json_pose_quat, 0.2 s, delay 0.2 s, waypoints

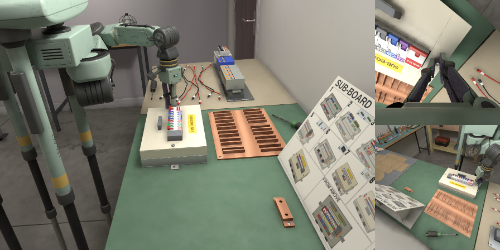R 459 133 80, 0 0 -100, -52 85 0, 9. Base. Camera 521 -891 527, -1 88 -47, 100 -2 -6
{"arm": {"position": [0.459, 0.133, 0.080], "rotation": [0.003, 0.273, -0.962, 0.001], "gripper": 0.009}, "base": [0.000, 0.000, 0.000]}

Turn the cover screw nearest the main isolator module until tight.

{"arm": {"position": [0.459, 0.136, 0.080], "rotation": [0.003, 0.027, -1.000, 0.000], "gripper": 0.000}, "base": [-0.001, 0.000, 0.000]}
